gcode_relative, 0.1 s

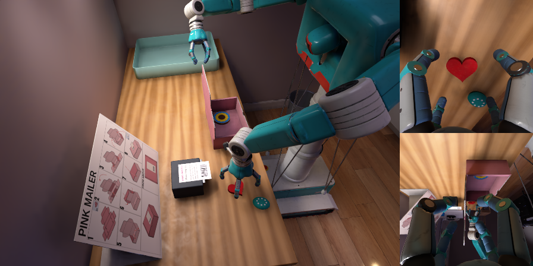R 547 -176 237, -3 64 -77, -73 51 45, 49, tips 0 -31 124, 32 0 123, 0 32 124, -32 0 123. L 465 339 57, -1 0 -100, -36 -93 0, 109, tips 0 61 123, 61 0 124, 0 -61 123, -61 0 123. Base. Camera 605 751 795, -2 -66 -75, -99 9 -6

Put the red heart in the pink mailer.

T1 G91 G1 X0.0 Y0.0 Z0.0 A0.0 B0.0 C0.0 S49.7
T2 G91 G1 X0.0 Y0.0 Z0.0 A0.0 B0.0 C0.0 S109.3
